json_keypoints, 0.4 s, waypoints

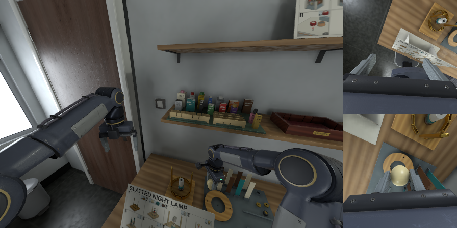R 470 -246 983, 0 -1 -100, 99 16 0, 43. L 457 185 1260, 0 0 -100, 0 -100 0, 110. Base. Camera 65 -5 1592, 91 -5 -41, -5 -100 0
{"right": {"points": [470.3, -244.9, 1103.4, 439.0, -250.6, 983.5, 501.5, -240.7, 983.4]}, "left": {"points": [457.0, 185.3, 1380.2, 456.8, 120.4, 1260.2, 456.8, 250.4, 1260.3]}, "base": [0.0, 0.0, 0.000]}

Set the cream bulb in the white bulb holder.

{"right": {"points": [515.5, -131.4, 1113.6, 490.9, -141.9, 993.6, 540.2, -121.3, 993.6]}, "left": {"points": [456.9, 185.7, 1380.2, 456.8, 120.7, 1260.2, 456.8, 250.7, 1260.2]}}
